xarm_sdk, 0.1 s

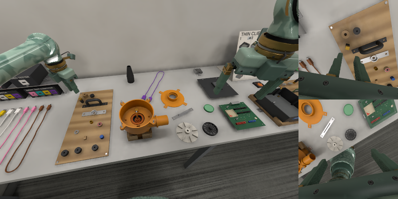R 419 -267 1057, 0 0 -100, -17 -98 0, 110. L 590 378 910, -1 0 -100, -44 -90 1, 29. Base. Head 0 48. Camera 180 0 1290, 67 0 -74, 0 -100 0
right.set_servo_cartesian([419.0, -267.0, 1057.3, 179.8, 0.2, -10.0])
right.set_gripper_position(850)
left.set_servo_cartesian([590.3, 378.1, 909.7, 179.6, 0.5, -26.1])
left.set_gripper_position(222)
base.move(0.0, 0.0, 0.0)
head.move(0.0, 47.9)

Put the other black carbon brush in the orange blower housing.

right.set_servo_cartesian([418.8, -267.2, 1057.2, 179.8, 0.2, -10.0])
left.set_servo_cartesian([592.9, 379.7, 880.1, 180.1, 0.1, -26.1])
base.move(0.1, 0.0, 0.0)
